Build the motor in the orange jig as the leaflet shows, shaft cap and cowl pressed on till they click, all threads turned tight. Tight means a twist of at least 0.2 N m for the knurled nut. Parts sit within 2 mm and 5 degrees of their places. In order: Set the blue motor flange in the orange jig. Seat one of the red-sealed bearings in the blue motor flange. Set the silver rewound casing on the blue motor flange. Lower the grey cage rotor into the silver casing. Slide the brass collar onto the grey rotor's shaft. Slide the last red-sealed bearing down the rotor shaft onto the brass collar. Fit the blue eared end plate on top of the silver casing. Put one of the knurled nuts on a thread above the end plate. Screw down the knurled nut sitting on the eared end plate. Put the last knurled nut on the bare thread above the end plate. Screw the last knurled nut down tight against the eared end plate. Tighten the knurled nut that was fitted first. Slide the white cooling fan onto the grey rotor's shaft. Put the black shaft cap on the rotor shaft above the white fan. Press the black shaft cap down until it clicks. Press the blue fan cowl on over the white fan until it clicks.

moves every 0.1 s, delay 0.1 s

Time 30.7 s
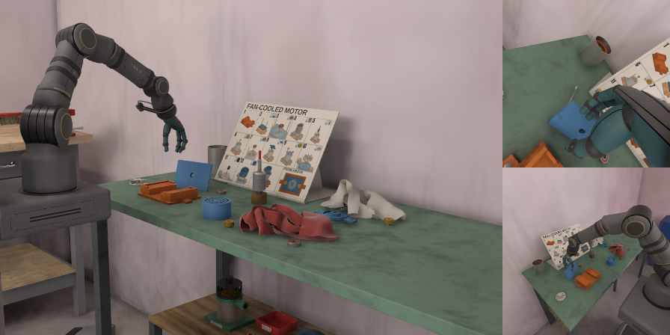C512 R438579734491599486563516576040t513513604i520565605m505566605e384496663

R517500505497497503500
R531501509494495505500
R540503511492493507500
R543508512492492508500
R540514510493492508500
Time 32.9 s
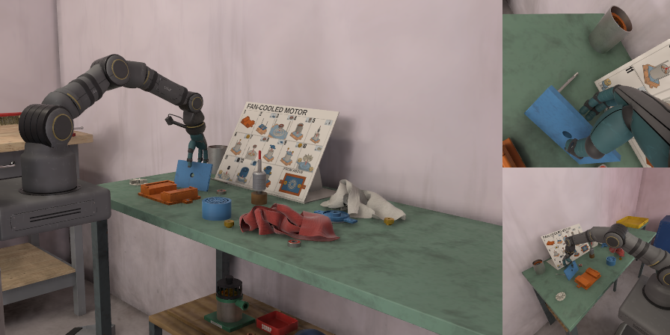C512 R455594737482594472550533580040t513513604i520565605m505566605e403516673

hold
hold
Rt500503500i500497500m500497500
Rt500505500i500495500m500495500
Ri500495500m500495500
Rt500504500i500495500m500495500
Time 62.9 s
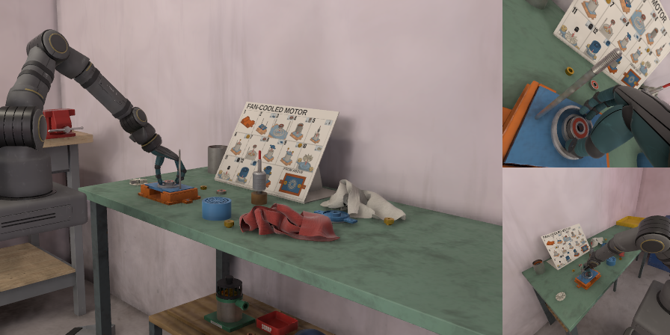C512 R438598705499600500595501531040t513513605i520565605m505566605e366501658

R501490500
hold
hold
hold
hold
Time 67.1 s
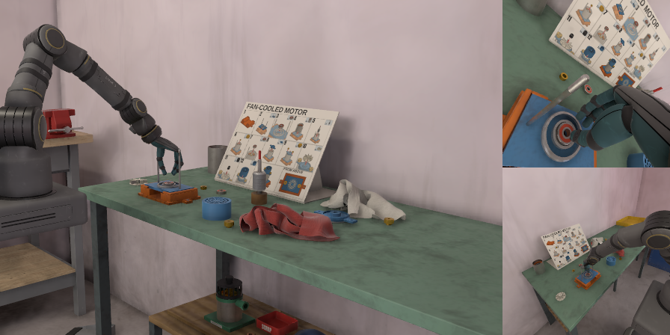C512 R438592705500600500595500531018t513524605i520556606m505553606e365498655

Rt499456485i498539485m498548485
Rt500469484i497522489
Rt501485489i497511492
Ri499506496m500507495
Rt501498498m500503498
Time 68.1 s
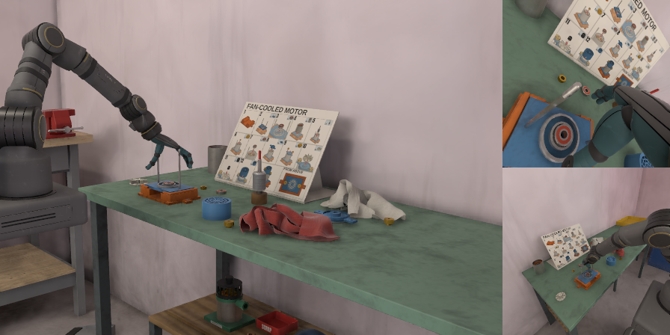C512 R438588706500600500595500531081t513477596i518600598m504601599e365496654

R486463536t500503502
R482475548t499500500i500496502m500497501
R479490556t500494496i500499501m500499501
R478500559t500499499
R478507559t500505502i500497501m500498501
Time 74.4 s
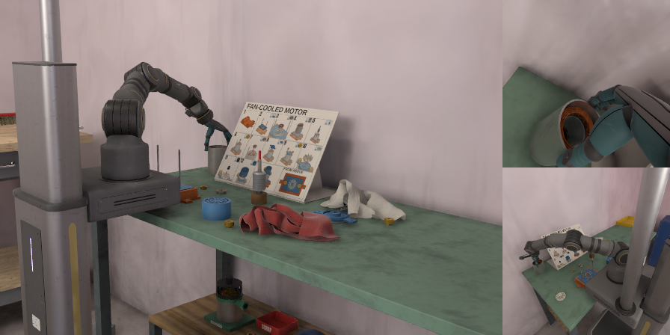C512 R472590801500600500595500531075t513495604i518584605m504581605e417524720

Rt503554492i499465500m500481499
Rt504558487i499463498m500478498
Rt504558485i499463496m500478497
hold
Rm501477497
hold
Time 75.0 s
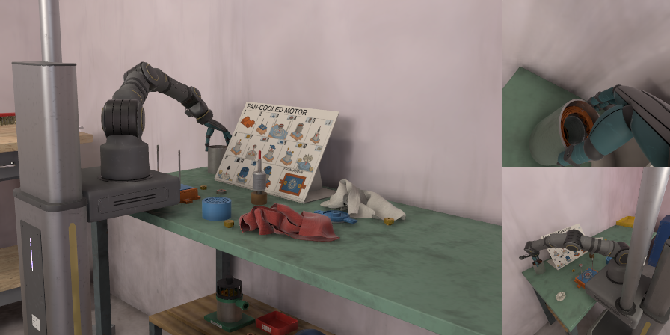C512 R471590801500600500595500531070t513498605i518581606m503581605e417523720

hold
R502494500
R500487499500499500500
R491479493
R478470486501497500500
R461468476501496500500
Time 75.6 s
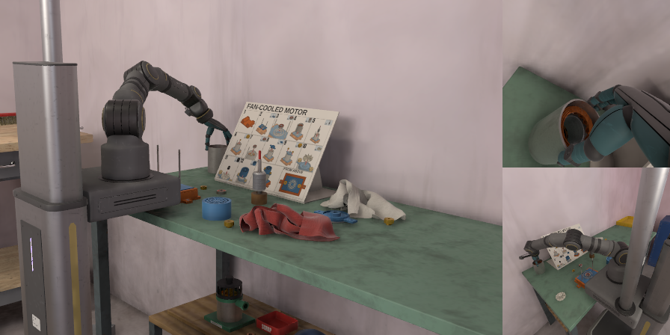C512 R471588800500600499595500532070t513499605i518581606m504581605e416522720

R451467469500495500500
R446471465500494500500
R447475466500494500500
R456481471500495500500
R468485479
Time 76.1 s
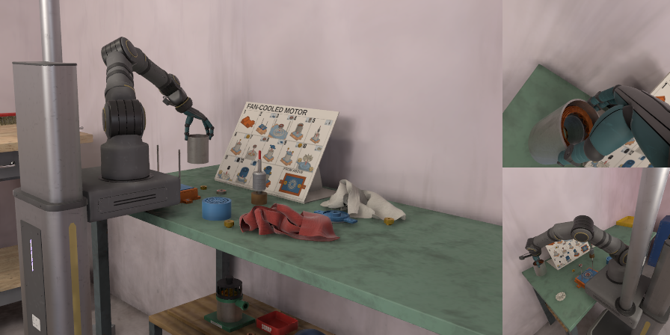C512 R451577789500600501592500539070t513499605i518581606m504581605e402503707

R483489487
R493493494
hold
hold
hold
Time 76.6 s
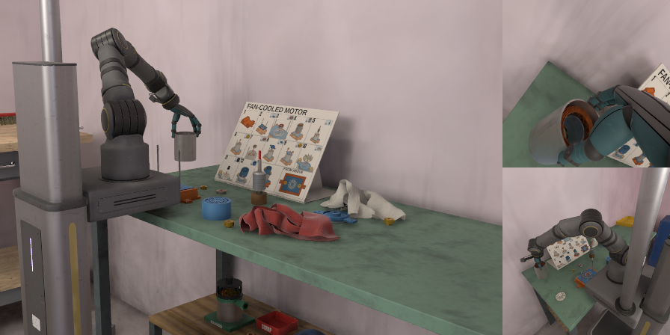C512 R443575784500600500591500541070t513499605i518581606m504581605e397499700

B498494500
B494483500
B489470500
B486460499
Rt502556486i498462496 B483451499
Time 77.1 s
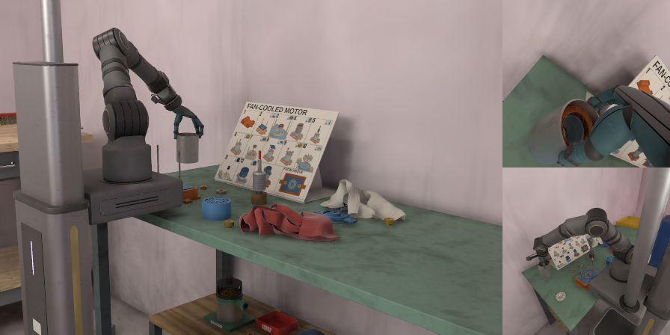C512 R446575775500600500591500541070t514499605i518581606m504581605e400498694

B480445500
B479441500
B479440500
B479441499
B480445499
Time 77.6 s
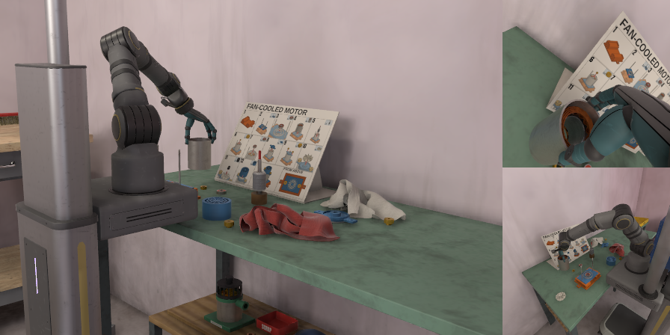C512 R459575745500600500591500541070t513499605i517581606m503581605e412499665

B483451500
B486460500
B489471500
B494482500
hold
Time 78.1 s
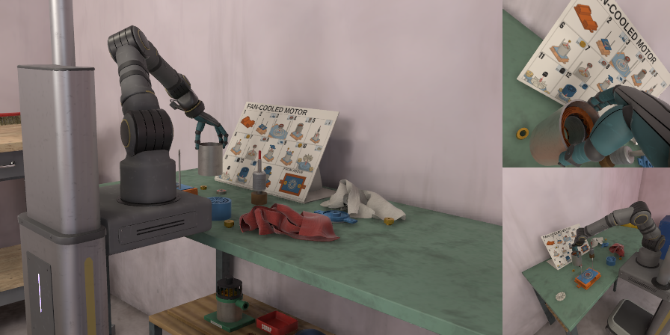C512 R468575723500600500591500540070t512499604i517581606m503581605e422499641

hold
hold
hold
hold
hold
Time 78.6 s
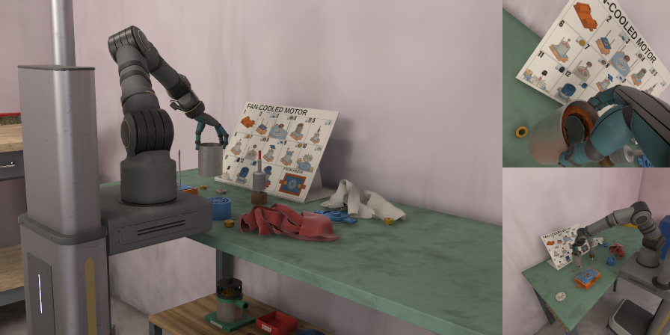C512 R468575723500600500591500541070t512499604i517581606m503581605e423499640

hold
R498487497
R493479494500499500500
R480480487500498500500
R465487479500496500500
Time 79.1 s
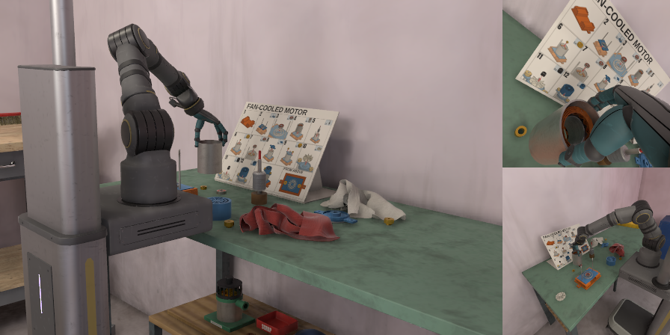C512 R467572722500600500591500541070t512499605i517581606m503581605e423497638

R454497473500495500500
R450502470500495500500
R450505470499495500500
R453505472499495500500
R462503477
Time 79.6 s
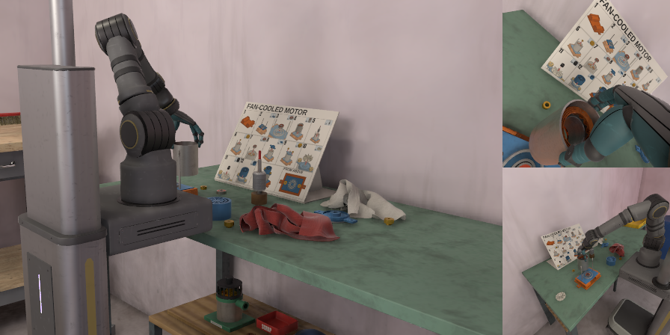C512 R447573711500600500588500547070t512499604i517581606m503581605e418492627

R473501483500497500500
R486499490t505556486
R494497495
hold
hold
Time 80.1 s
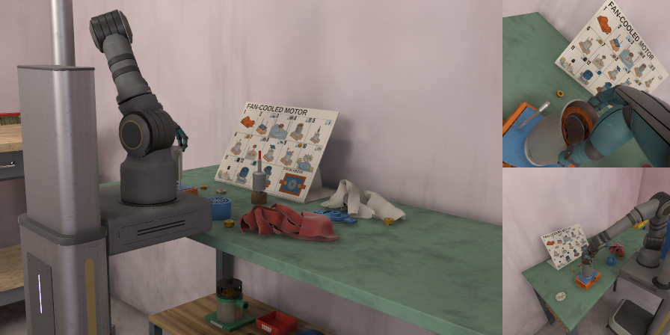C512 R438575706500600500586499550070t513499605i517581606m503581605e416490621

hold
R499499499498500500500
R498504499497500499500
R498508499
R499509499
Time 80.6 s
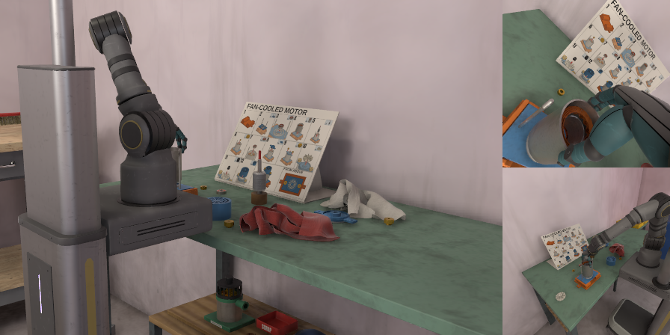C512 R437576705501600498586500550070t513499605i517581606m503581605e415490622

R500508499
R501506499
R501503499
hold
hold
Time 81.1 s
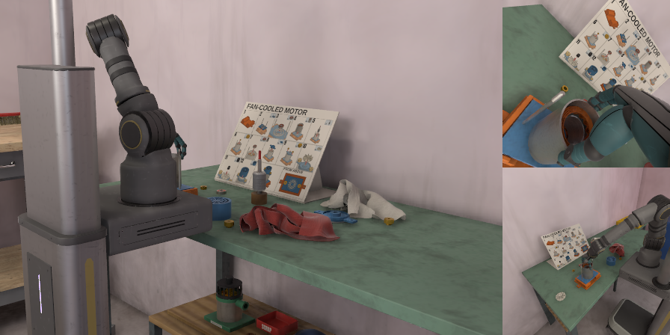C512 R437581705501600498586500550070t514499605i517581606m503581605e413492624

hold
R501501499t500530499i499480501m501488500
Rt501500500i500499500m500499500
Rt500499500i500501500m500501500
Rt500499500i500501500m500501500
Rt500499500i500501500m500502500
Rt500499500i500501500m500502500
Rt499492498i500508497m500509499
Rt499491497i500511495m500509498
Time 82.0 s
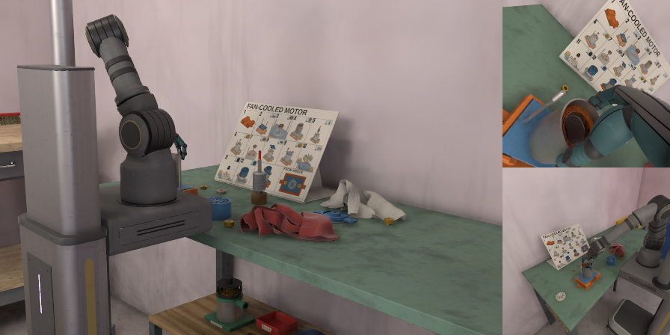C512 R437581705501600498586500550077t514495604i518585605m503585605e413492624

Ri500509496
Ri500502499
R501496500t500498499
R501492500
R501485500
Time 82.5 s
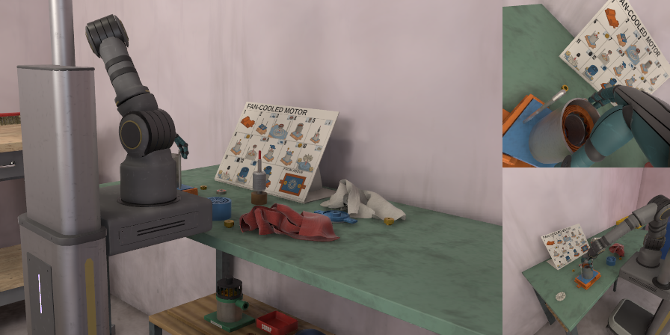C512 R437581705501600498586500550081t513486601i518594601m503593603e413492624

R501478500
R501476500
R501479500
R502485500
hold
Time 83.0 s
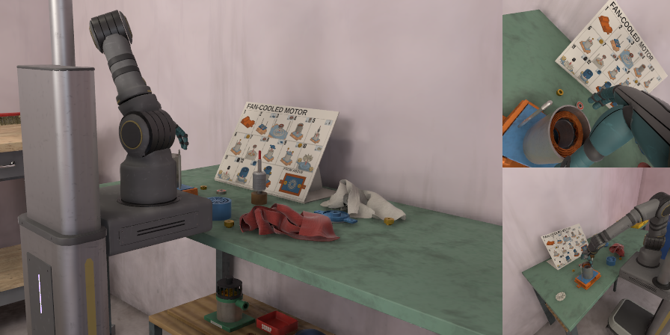C512 R437573705501600498586500550081t513486601i518593602m503594603e416490621

R502496499
hold
hold
hold
Rm500499500
Rt500501501i499499501m500485500
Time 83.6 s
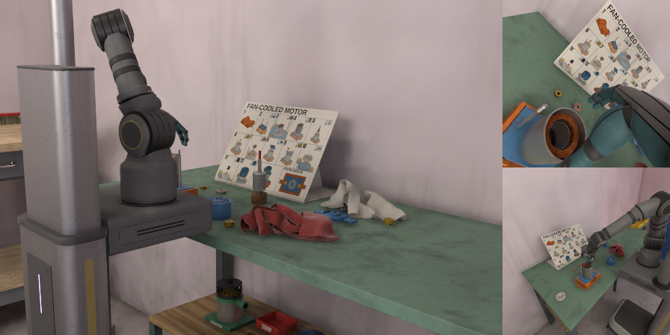C512 R437571705501600498586500550081t513486601i518593602m503593603e417489620

Rt500502502i497497502m501460491
Rt500503502i496496502m501450471
Rt500504501i496496501m502463464
Rt500503501m501483474
hold
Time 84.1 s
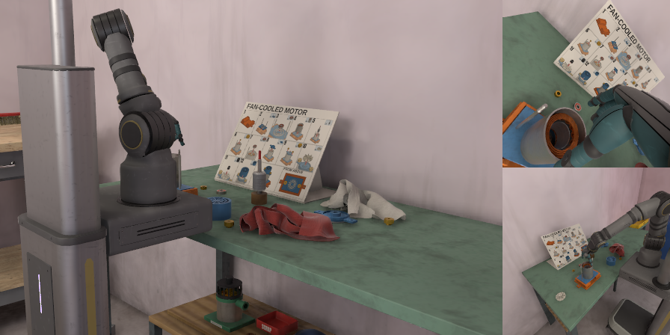C512 R437571705501600498586500550063t513489603i513589604m505539573e417489620

Rm500498494
Rm500499495
Rm500500496
hold
hold
hold
